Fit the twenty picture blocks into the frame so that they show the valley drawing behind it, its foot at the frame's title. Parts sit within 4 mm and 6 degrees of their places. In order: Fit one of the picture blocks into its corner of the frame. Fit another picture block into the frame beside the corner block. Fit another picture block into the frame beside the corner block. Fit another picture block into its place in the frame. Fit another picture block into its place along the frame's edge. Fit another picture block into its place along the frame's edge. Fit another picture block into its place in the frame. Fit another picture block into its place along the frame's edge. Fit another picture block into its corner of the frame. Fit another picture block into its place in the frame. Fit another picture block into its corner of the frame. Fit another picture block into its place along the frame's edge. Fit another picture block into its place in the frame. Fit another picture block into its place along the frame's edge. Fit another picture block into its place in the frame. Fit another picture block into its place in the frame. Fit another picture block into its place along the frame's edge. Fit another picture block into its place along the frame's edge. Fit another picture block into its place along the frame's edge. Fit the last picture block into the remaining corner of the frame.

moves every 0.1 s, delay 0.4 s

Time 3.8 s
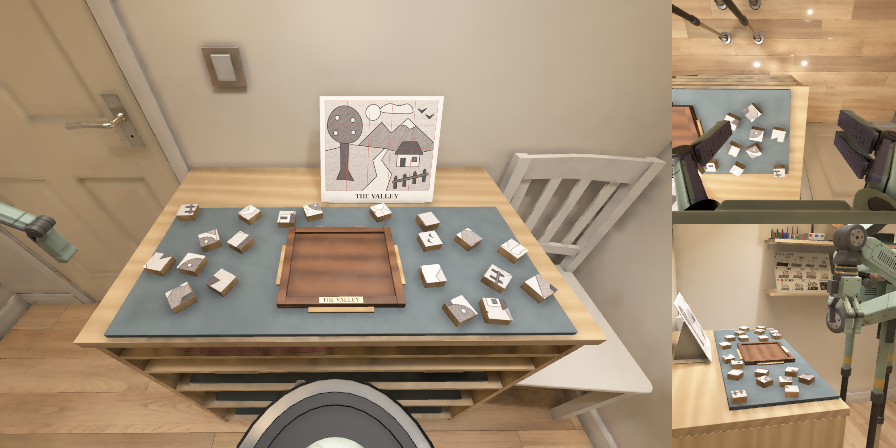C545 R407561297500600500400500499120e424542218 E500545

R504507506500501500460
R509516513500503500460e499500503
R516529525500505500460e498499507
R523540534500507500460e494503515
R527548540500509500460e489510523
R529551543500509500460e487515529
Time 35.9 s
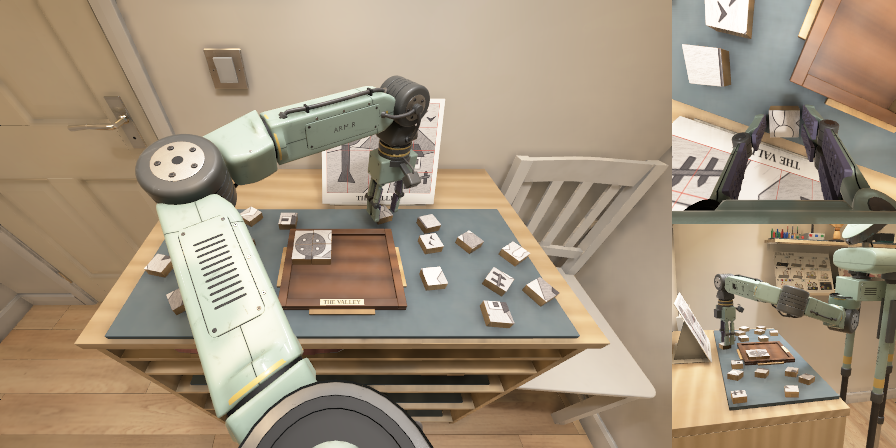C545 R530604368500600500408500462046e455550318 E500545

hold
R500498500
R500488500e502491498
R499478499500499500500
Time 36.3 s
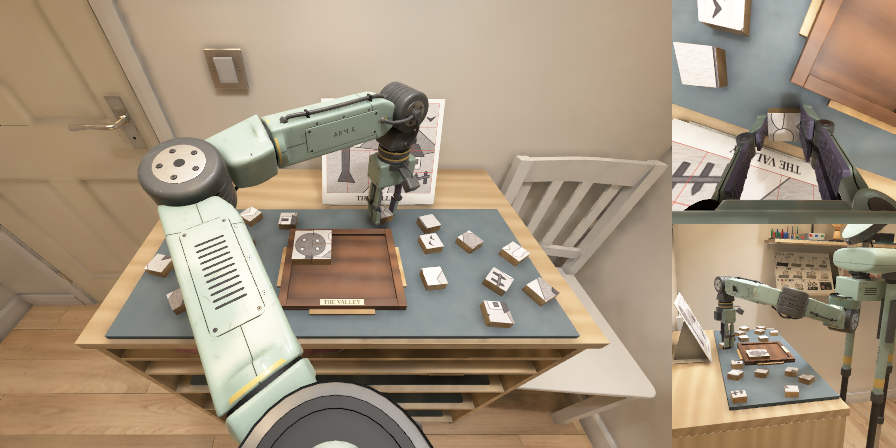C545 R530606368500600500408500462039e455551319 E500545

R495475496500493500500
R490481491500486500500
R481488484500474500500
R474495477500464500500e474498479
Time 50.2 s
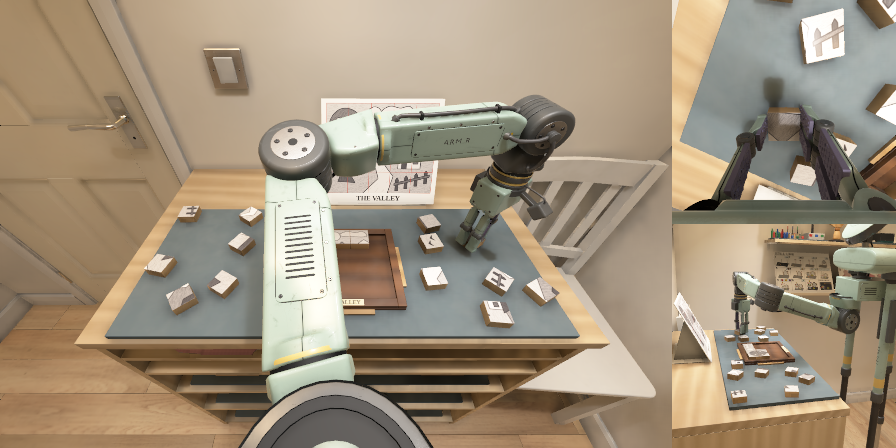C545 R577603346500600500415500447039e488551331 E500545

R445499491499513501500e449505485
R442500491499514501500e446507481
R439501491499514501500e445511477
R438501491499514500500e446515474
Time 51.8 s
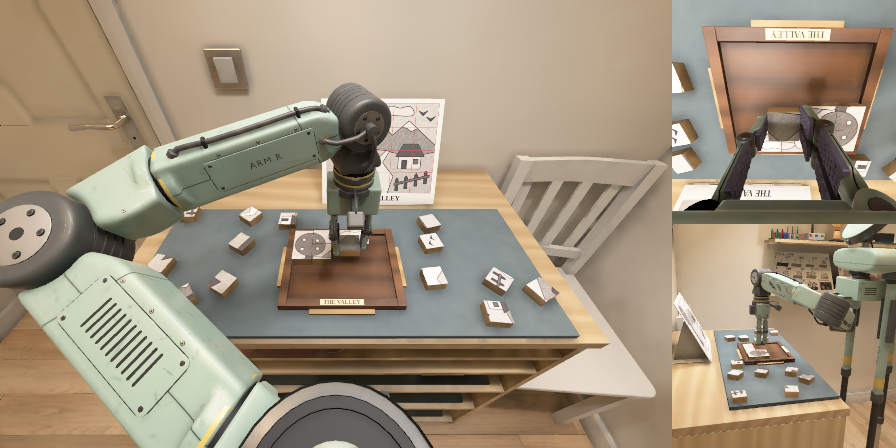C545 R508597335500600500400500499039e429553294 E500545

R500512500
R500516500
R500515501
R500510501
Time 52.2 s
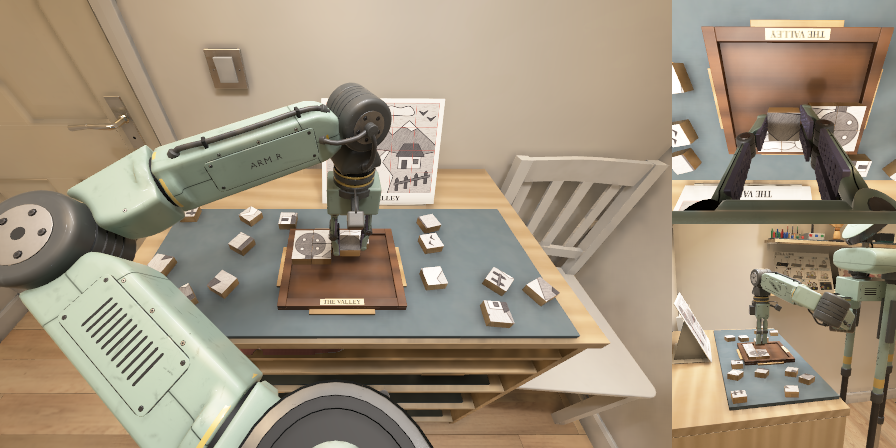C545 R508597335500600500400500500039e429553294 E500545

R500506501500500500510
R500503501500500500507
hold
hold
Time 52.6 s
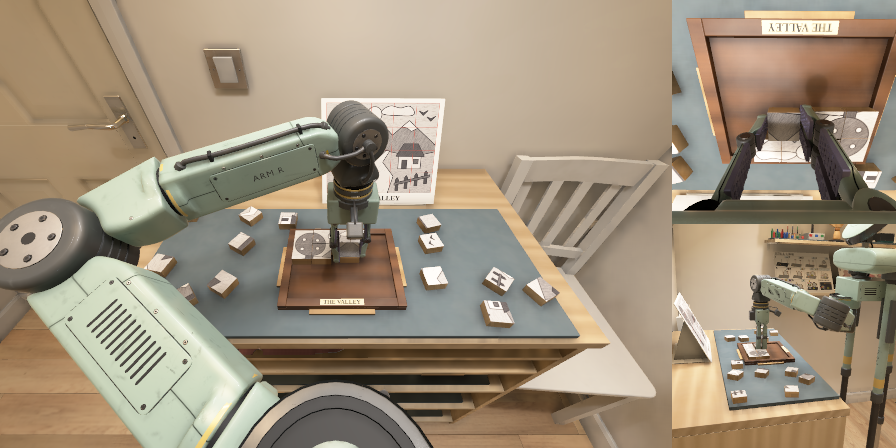C545 R508602335500600500400500500039e429556295 E500545

R500499500500500501500
R502495500500500508500
R502493500500500514500
R498494500500500512500
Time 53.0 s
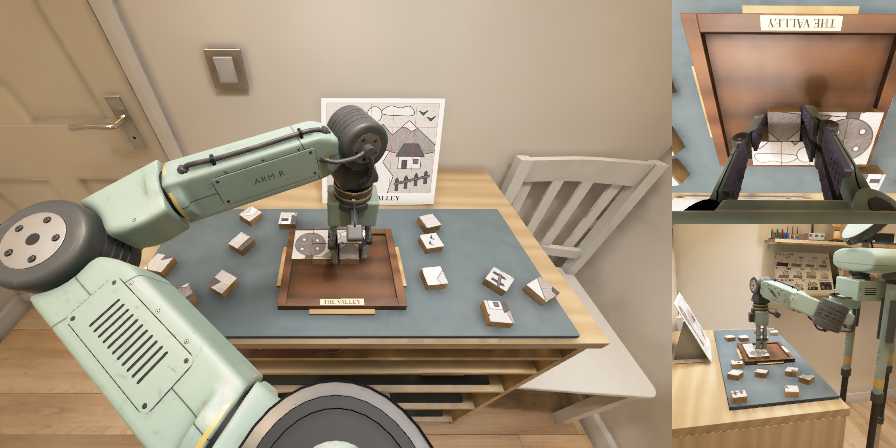C545 R508604335500600500400500500046e429557295 E500545

R492498500e502490498
R487500500
R487500500
R492500501
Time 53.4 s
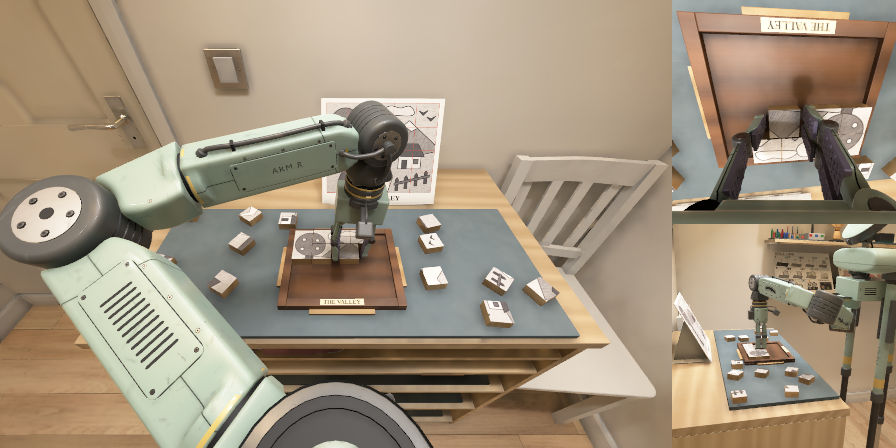C545 R509602335490599500401490500046e433551299 E500545

hold
R500500500
hold
R501499500
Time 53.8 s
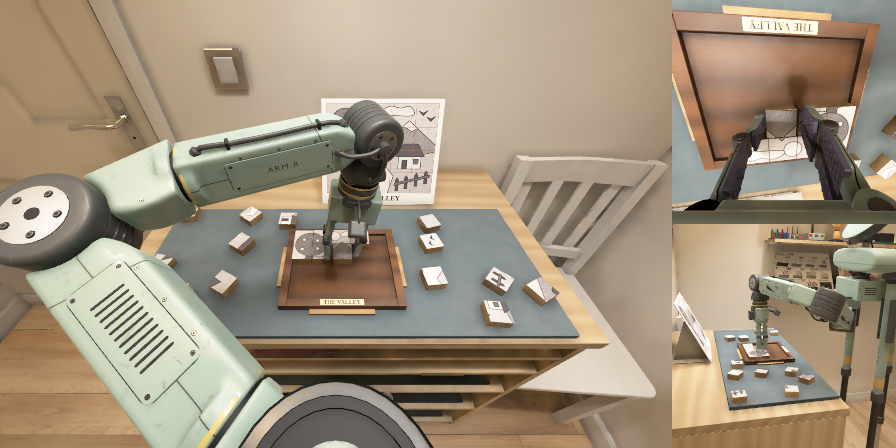C545 R505602335485599500401485500046e432550297 E500545

R503495500
R504490500
R496489501500502499500
R483492503500505499500
R466495506500509498500e480502471
R453498508500513496500e475502458
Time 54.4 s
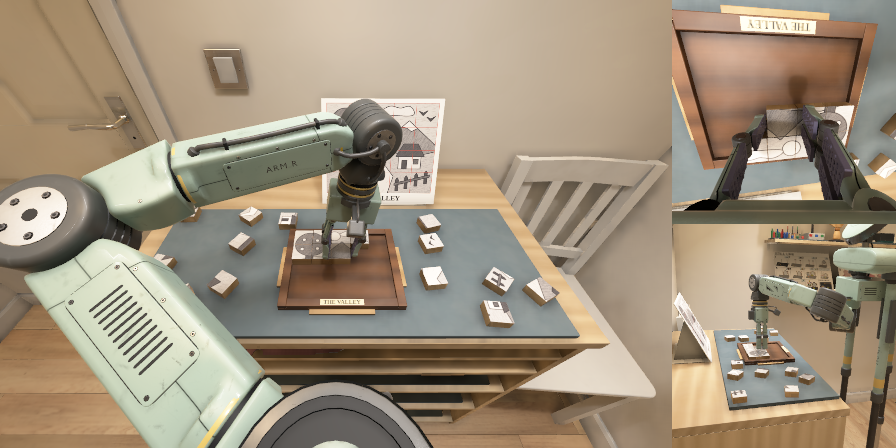C545 R504601336485599500401485500046e432549297 E500545

R443499508499515496500e473505452
R440500508499516496500e477506453
R439501509499517496500e481510458
R441502509499516496500e487504463
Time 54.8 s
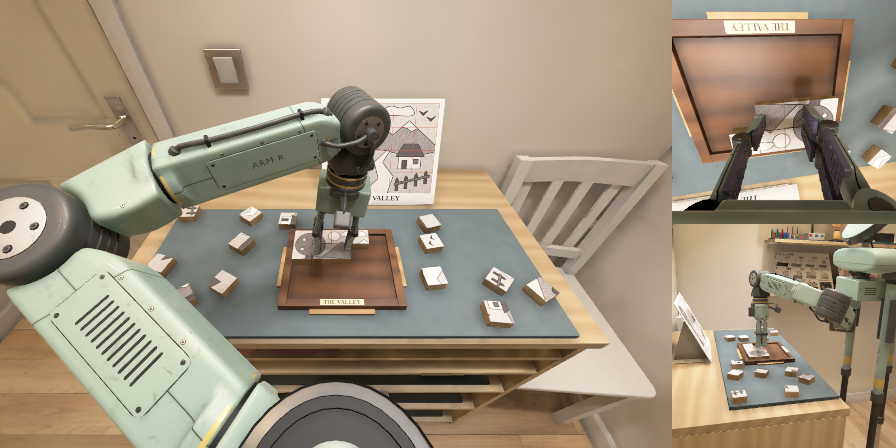C545 R500598336487599501401487505046e429550291 E500545

R441503509499516496500e490506469
R445503508499515497500e493509479
R460504506499512498500e495512490
R473503505499508499500
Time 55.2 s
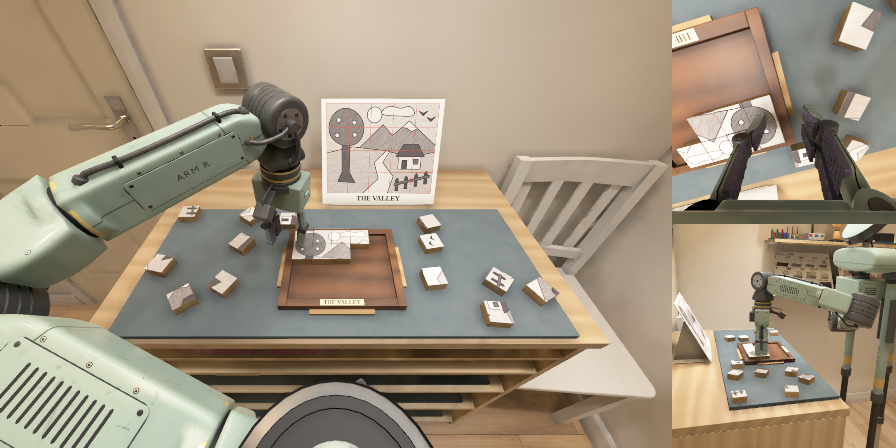C545 R474597340494600502404494529046e419553272 E500545

R488501502
hold
hold
R501507500
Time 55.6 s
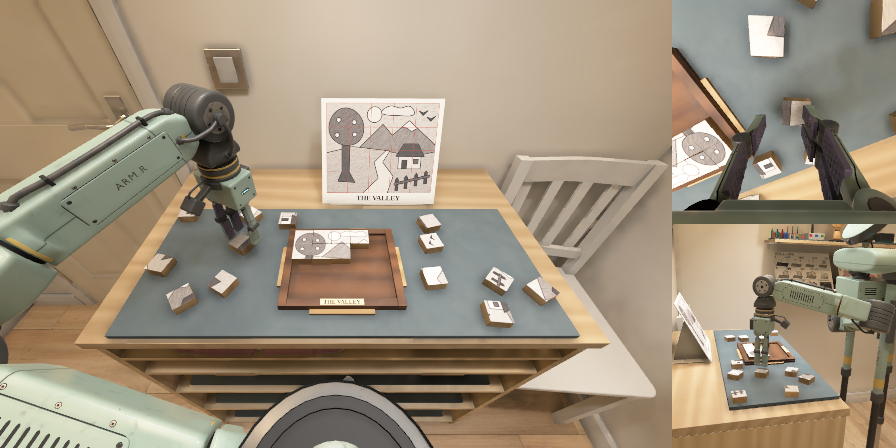C545 R452599343500600501412500548046e415556262 E500545

R500514500
R500517500
R500516500500500501485
R500509500
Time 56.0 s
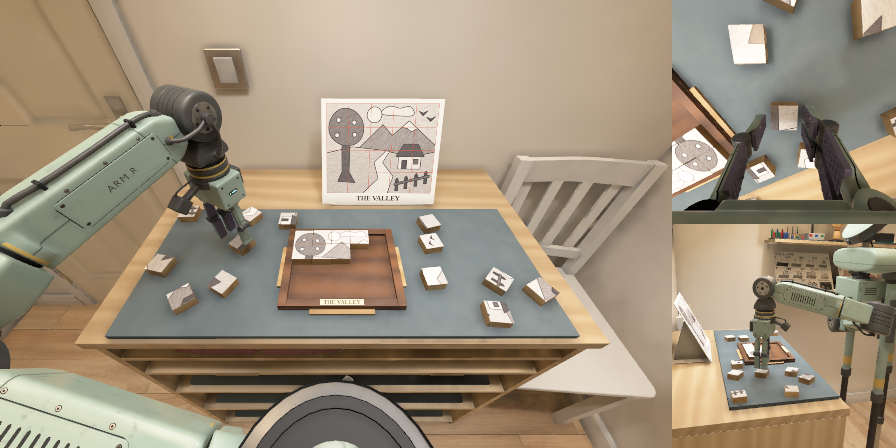C545 R449599344501600500414500550046e415558262 E500545

R500504500500500500500
hold
hold
hold
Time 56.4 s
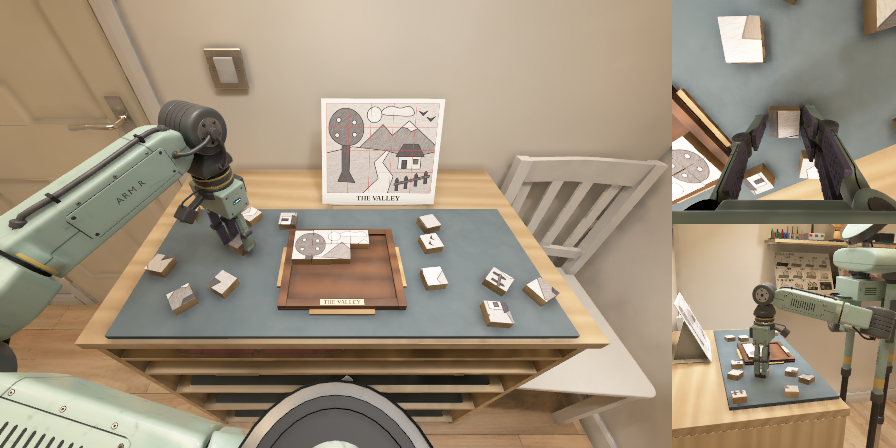C545 R449604344500600500414500550046e414561262 E500545

R501498500
R501488500e502492501
R501478500e503486500
R506475496500497500500
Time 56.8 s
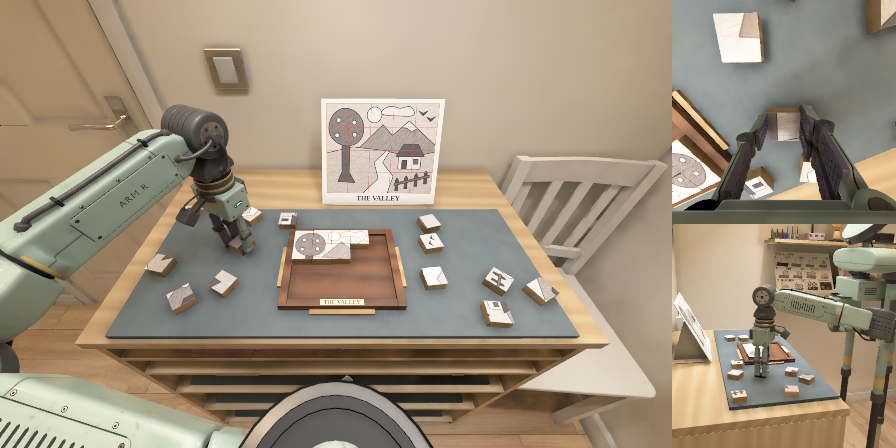C545 R449606344500600500414500550039e414561262 E500545

R514480492500494500500
R527488485500489500500
R538495479500484500500e503485495
R547498474500480500500e505481496
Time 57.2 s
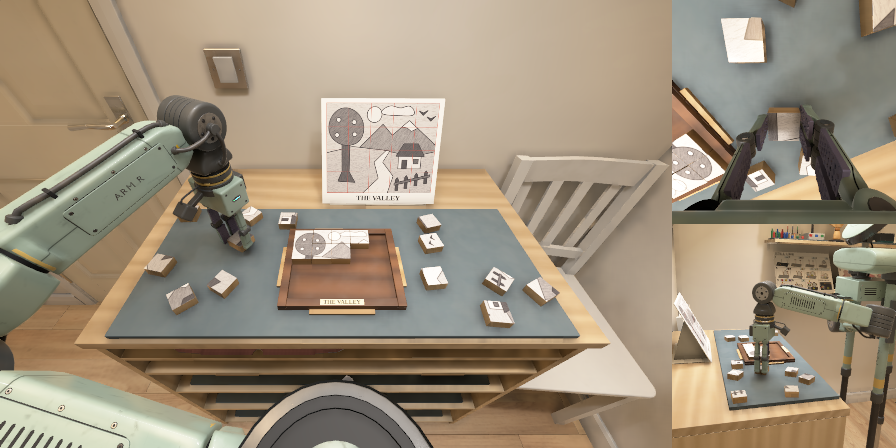C545 R449603344500600500414500550039e415558262 E500545

R548500473499479499500e506481498
R548502474499479499500
R543503476500481499500
R534503481500486499500
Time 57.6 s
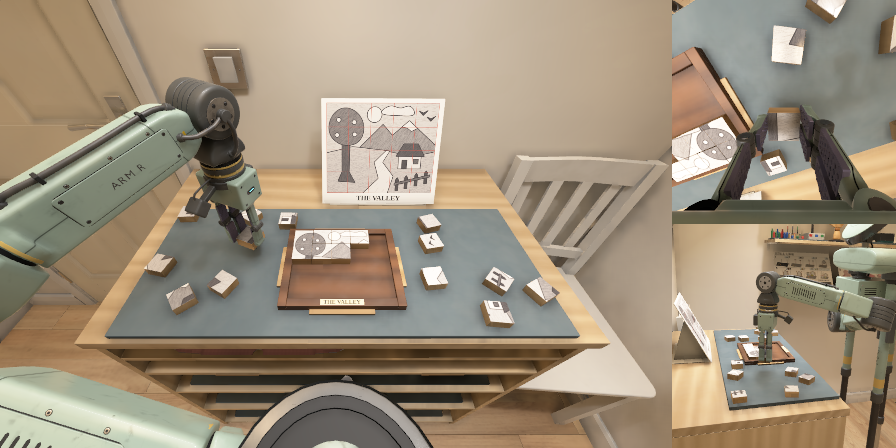C545 R459596338499600501407499537039e416553261 E500545

R522502488500491499500e502497505
R511501495499495499500e500503506
hold
hold
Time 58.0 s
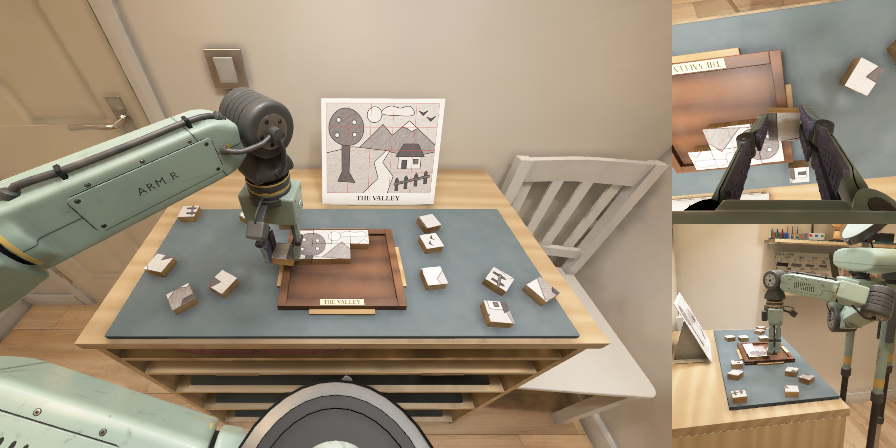C545 R478596328499600500400499508039e419545261 E500545

hold
R499506500
R499512500
R500516500
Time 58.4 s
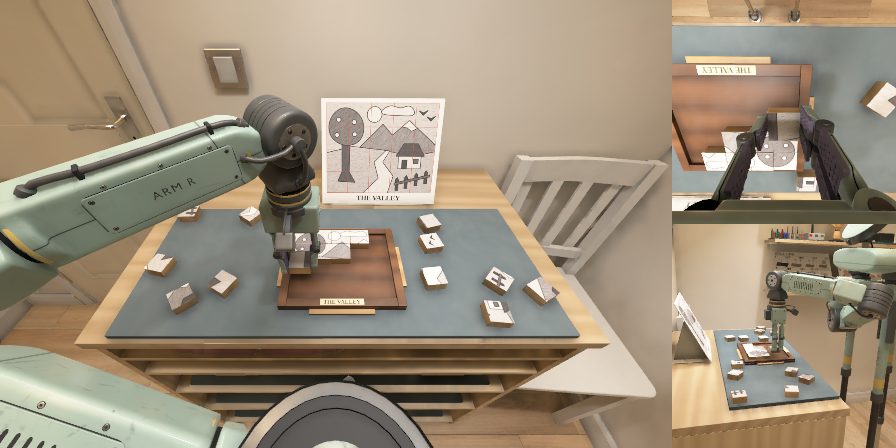C545 R485597324500600500400500500039e419544263 E500545

R500515501
R499511502
R498506503
hold
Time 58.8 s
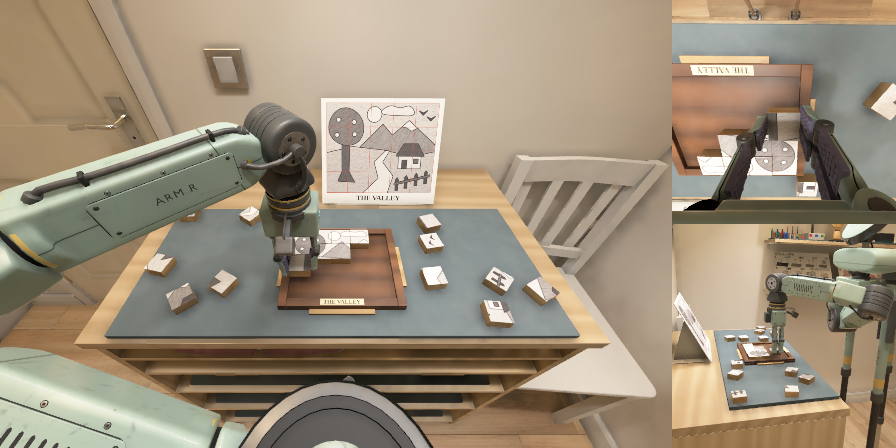C545 R484600324500600500400500499039e419546263 E500545

hold
hold
R500500500501500500510
R500500500501500500507
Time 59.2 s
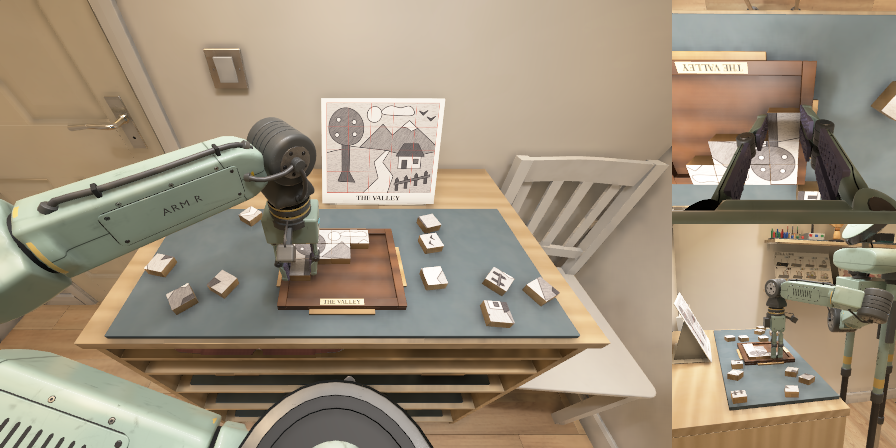C545 R484604325500600500400500499039e418548263 E500545

R500500500500500500500
hold
R500496500
R500489500
R495486500500502500500
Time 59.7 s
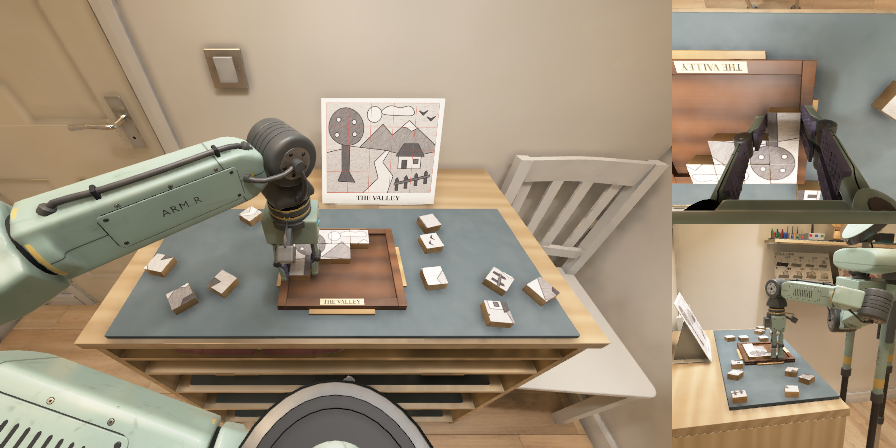C545 R484604325500600501400500499044e418548263 E500545

R486488498500506500500
R470492496500512500500e492511478
R451495494500519500500e489521467
R439498493500524500500e491517457
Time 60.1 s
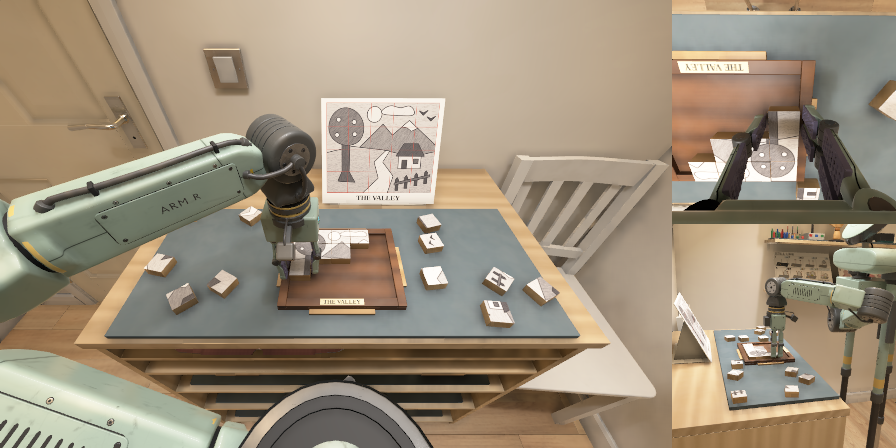C545 R484602325500600500400500500046e418547263 E500545

R435502492500526500500e496510454
R444503493500523501500e501498460
R461503495500516501500e502498475
R478502497500509501500e502497487
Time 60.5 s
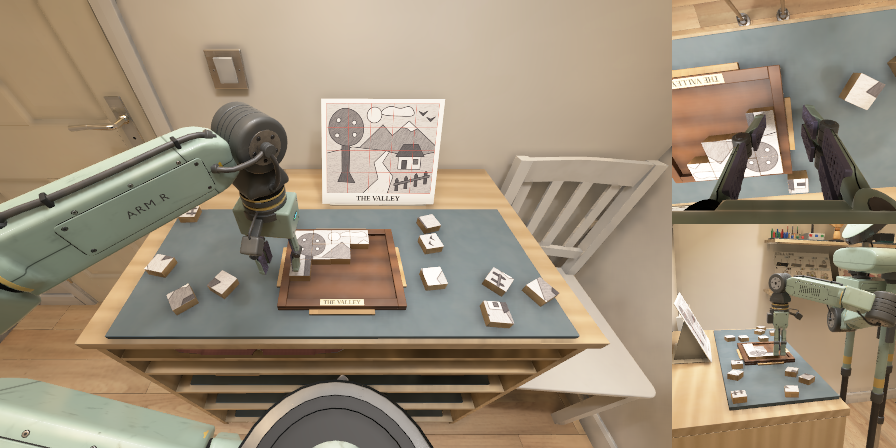C545 R475598324500600500401500511046e415552255 E500545

R491501499e501499496
R498500500500501501500
R500500500
hold
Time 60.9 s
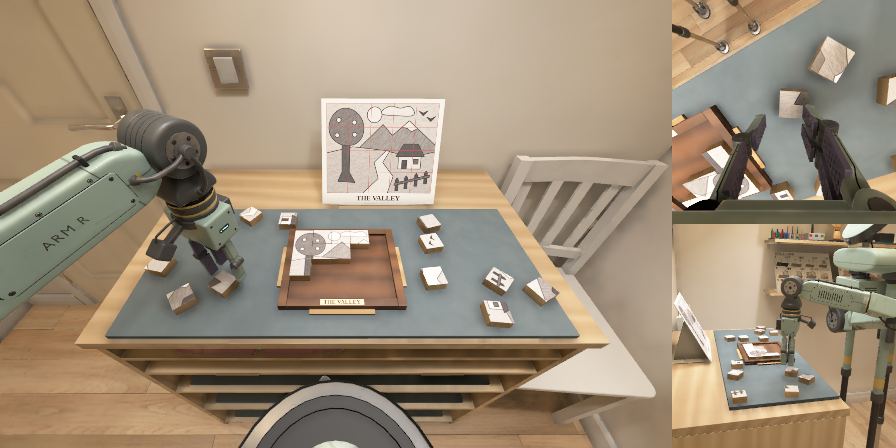C545 R451599321501600501410500544046e415554239 E500545

R500503500
R500510500
R500516500
R500517500
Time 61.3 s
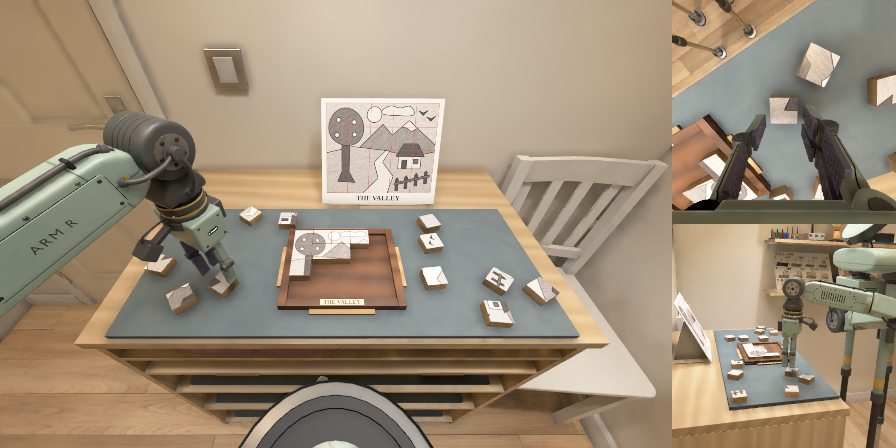C545 R447599321500600500413500549046e415554237 E500545

R501513500500500500485
hold
hold
hold
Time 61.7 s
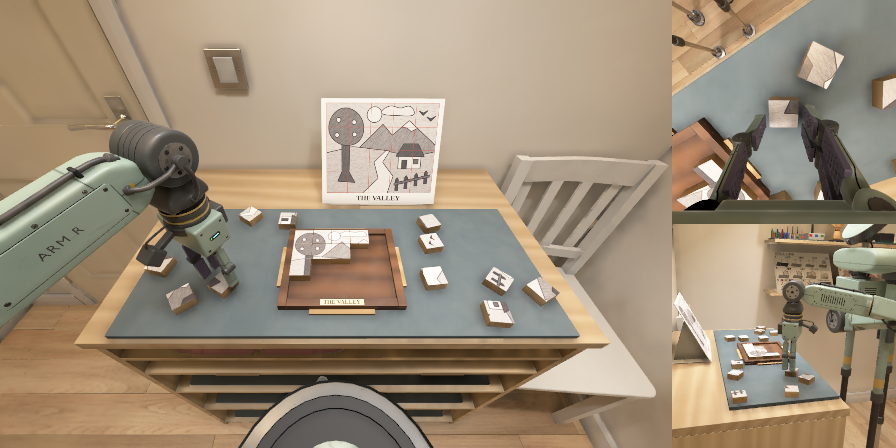C545 R447603320500600500413500549046e414556237 E500545

hold
hold
hold
hold
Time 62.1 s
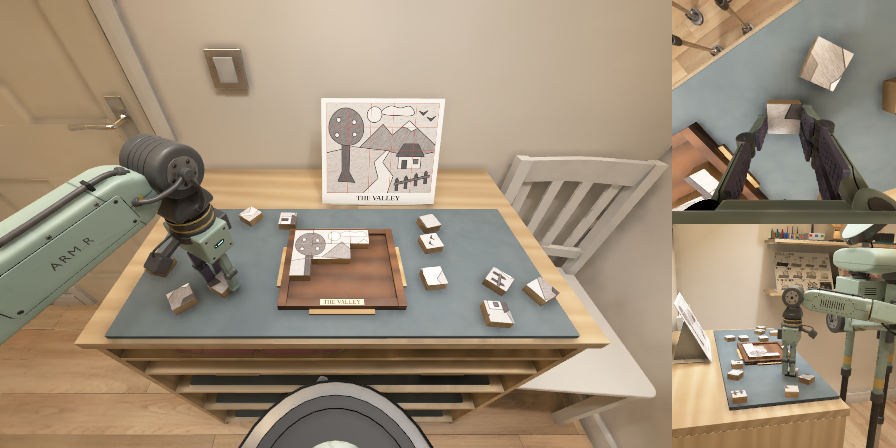C545 R447606320500600500413500549040e414558237 E500545

R500494500
R500482500e503488501
R502476500500504500490
R504477500500510500500
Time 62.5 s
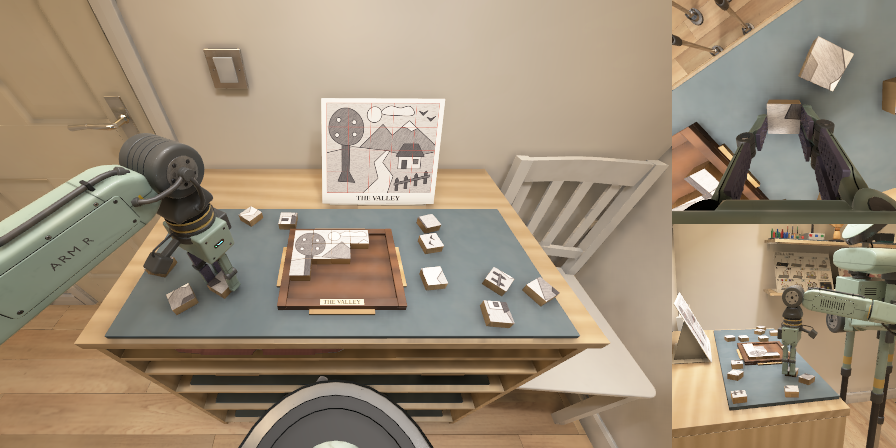C545 R447606320500600500413500549039e414558237 E500545

R510485499500521500500
R516491497499533500500e502492505
R521497496499542500500e501493504
R523499496500546500500e499502509
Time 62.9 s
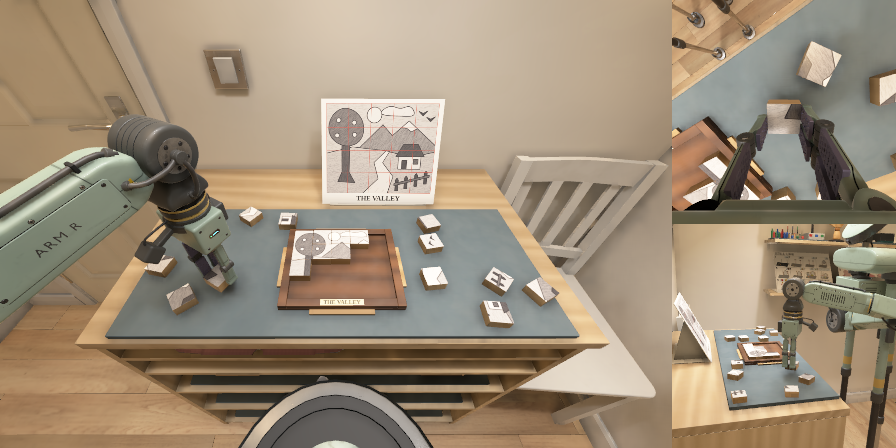C545 R448599320500600501415500552039e415555238 E500545

R524500497500548499500e499500508
R523501496500548500500e500500510
R524500496500548500500e501495509
R523500496500548499500e500500510
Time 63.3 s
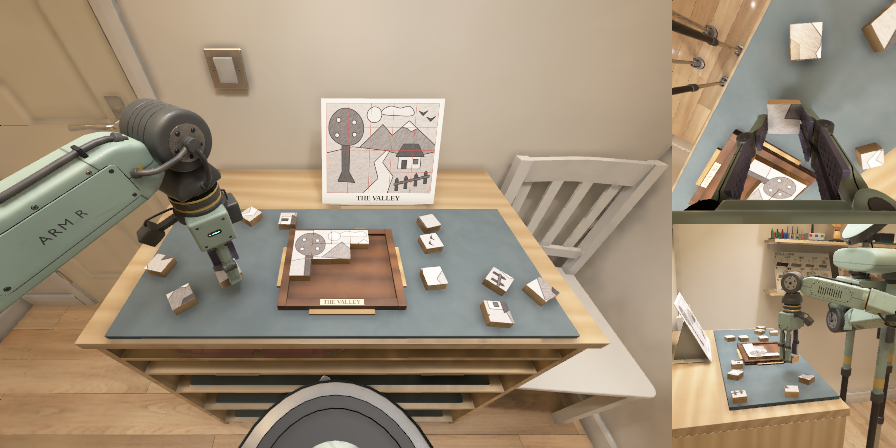C545 R455595319500600500450500586039e415552240 E500545

R524500496500549500500e499504515
R524501496500548500500e500500514
R524502496499549500500e500501517
R523501496499549500500e500502517
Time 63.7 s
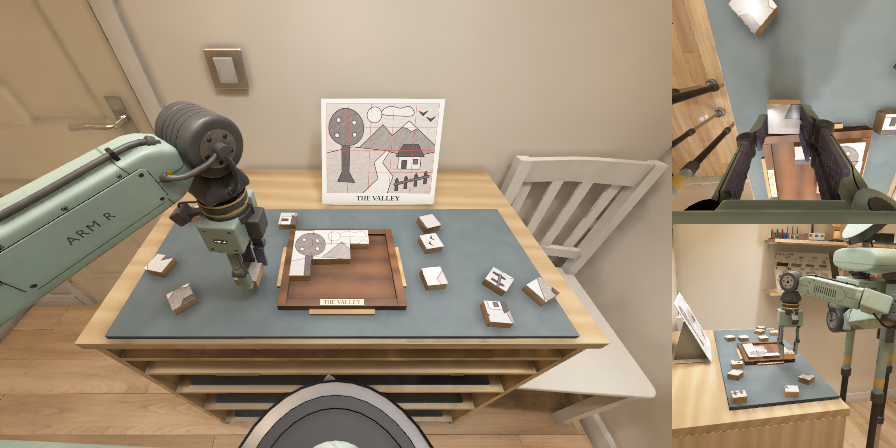C545 R465596318500600500517500599039e415553244 E500545

R523502496500547499500e502500516
R522501497500546499500e501503518
R519501497500539500500e500504517
R513501498500527500500e502497509
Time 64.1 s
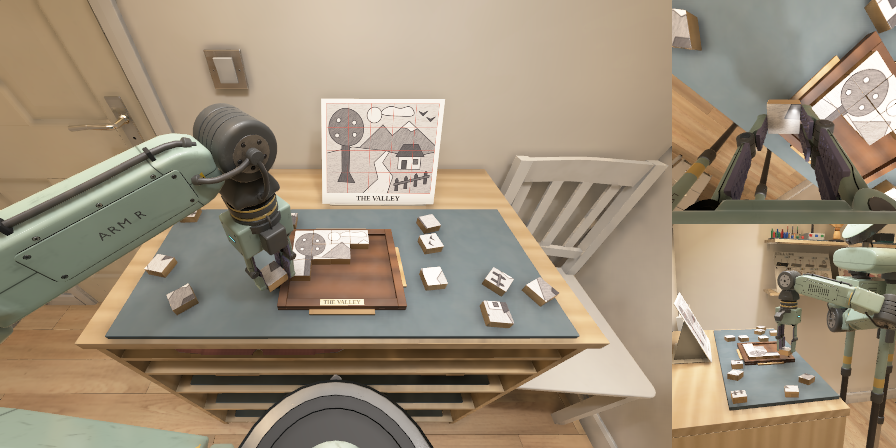C545 R475596316500600500577500564039e415553250 E500545

R507501499500515500500e502491500
R503500499500506499500e501496498
hold
R500500500500500500500
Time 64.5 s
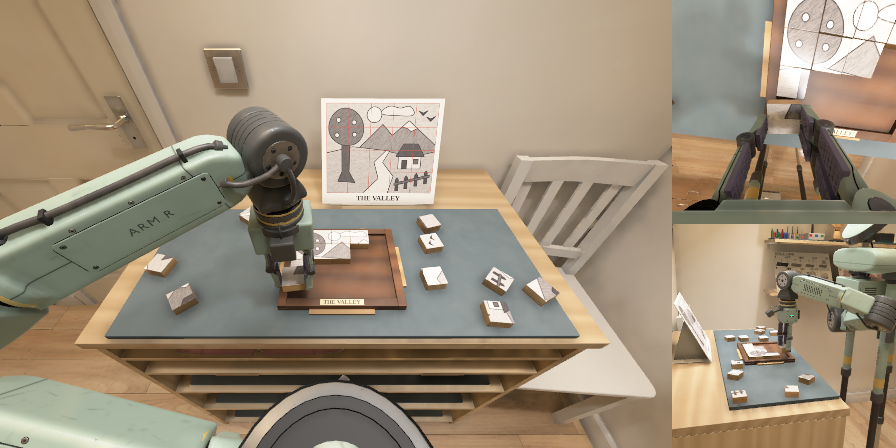C545 R483597315500600500600500509039e415554257 E500545

hold
R500503500
R499509500
R499512501
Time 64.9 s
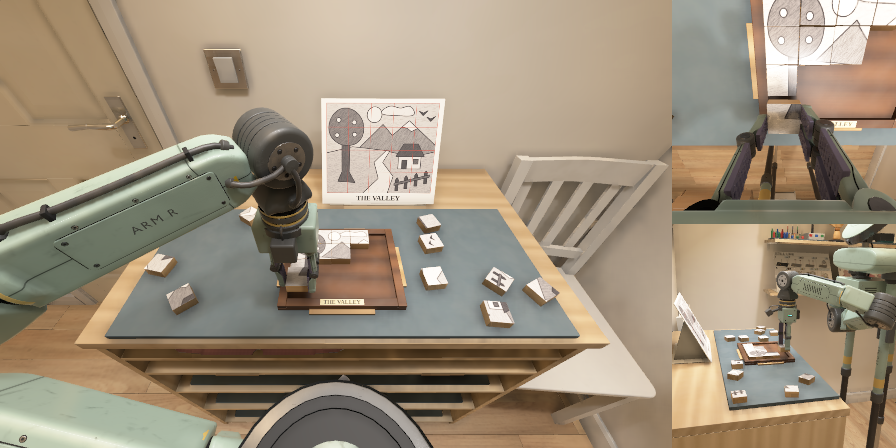C545 R484597314500600500600500500039e416552258 E500545

R500509502
R500507502e500500500
R500507501
R499507500
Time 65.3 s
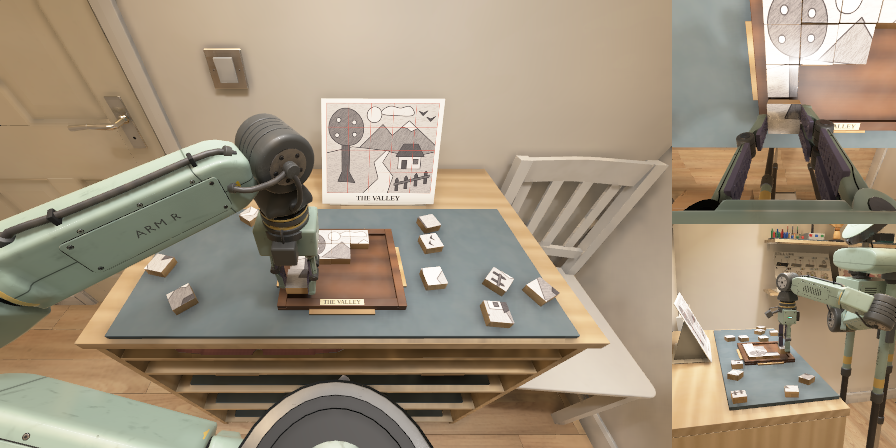C545 R484598314500600500600500500039e416553258 E500545

R499507500
R499505500
R499502500
hold
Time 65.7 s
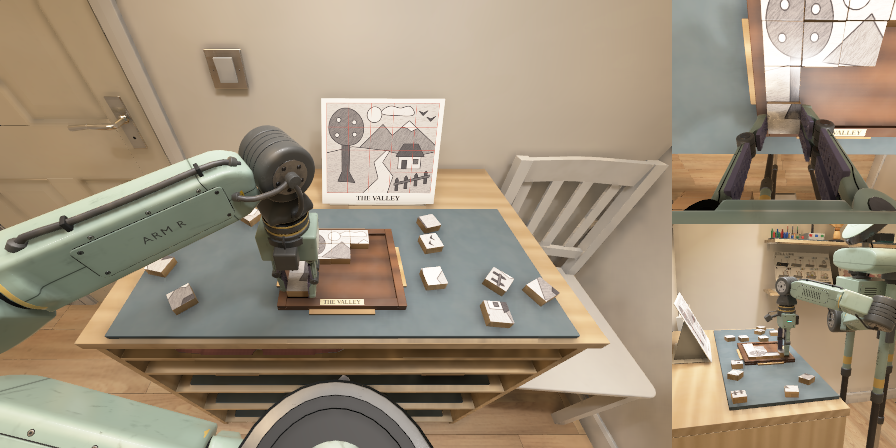C545 R484602315500600500600500500039e415554258 E500545

hold
hold
hold
hold
R499500500
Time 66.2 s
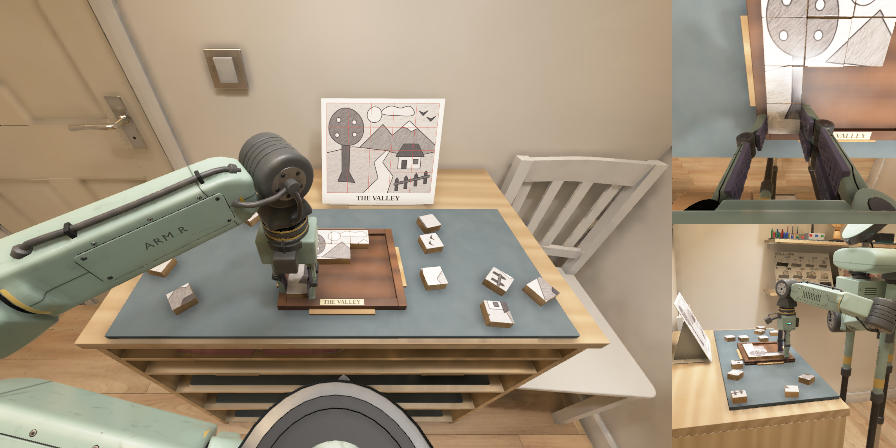C545 R484604315500600500600500500039e415555258 E500545

hold
hold
R499500500500500500510
R499500500500500500507
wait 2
R500496500
R500489500
R496485499500499500500
